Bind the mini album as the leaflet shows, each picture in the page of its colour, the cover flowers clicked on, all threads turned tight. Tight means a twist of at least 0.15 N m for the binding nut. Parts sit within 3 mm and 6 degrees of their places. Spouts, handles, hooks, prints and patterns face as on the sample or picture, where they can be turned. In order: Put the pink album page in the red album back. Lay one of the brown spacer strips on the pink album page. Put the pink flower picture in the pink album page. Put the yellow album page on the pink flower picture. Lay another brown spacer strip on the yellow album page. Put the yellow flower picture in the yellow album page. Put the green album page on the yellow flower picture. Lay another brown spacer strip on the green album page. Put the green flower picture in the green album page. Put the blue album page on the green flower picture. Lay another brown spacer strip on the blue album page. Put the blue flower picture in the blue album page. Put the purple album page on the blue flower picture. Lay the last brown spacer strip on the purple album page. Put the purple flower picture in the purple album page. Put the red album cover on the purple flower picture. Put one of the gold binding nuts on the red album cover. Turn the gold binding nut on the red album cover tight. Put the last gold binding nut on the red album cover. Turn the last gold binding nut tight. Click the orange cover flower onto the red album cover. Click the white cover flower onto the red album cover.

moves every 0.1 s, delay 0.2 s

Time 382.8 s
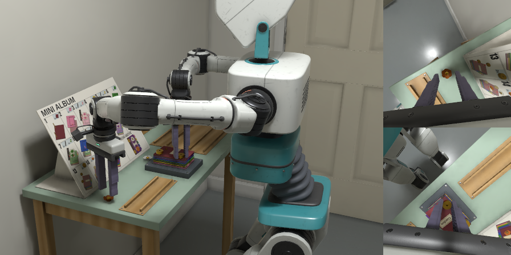C521 R493670621500600500402500481023e507606695 L439677574500600500428500570046e473590509

R500500500500551500500
R500500500500551500500
R500500500500551500500
R500500500500549500500
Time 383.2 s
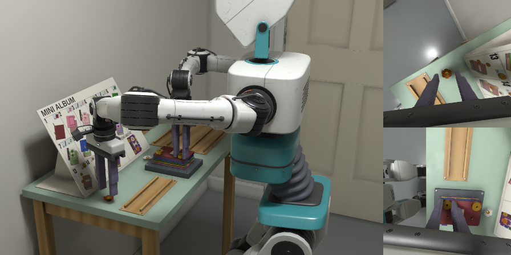C521 R493670621500600500417500556023e507605695 L439677574500600500428500570046e473590509

R500500500500537500500e500497501
R500500500500524501500
R500500500500518501500
R500500500499517500500
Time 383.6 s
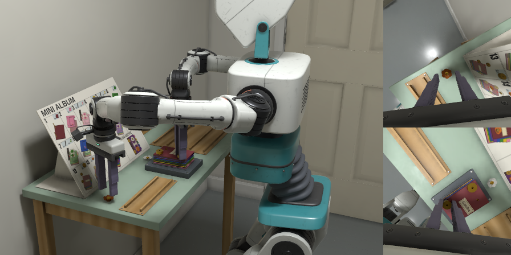C521 R493670621500600500466500594023e506605695 L439677574500600500428500570046e473590509

R500500500499517500500
R500500500500517500500
R500500500500517500500
R500500500500517500500
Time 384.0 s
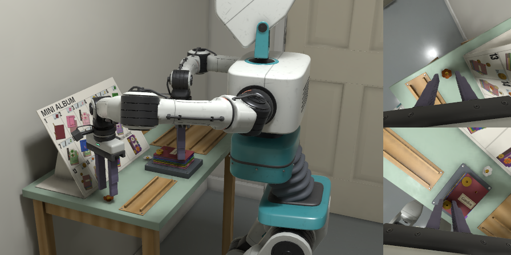C521 R493670621500600500492500600023e507605695 L439677574500600500428500570046e473590509

R500500500499517500500
R500500500499517500500
R500500500500517500500
R500500500500518500500
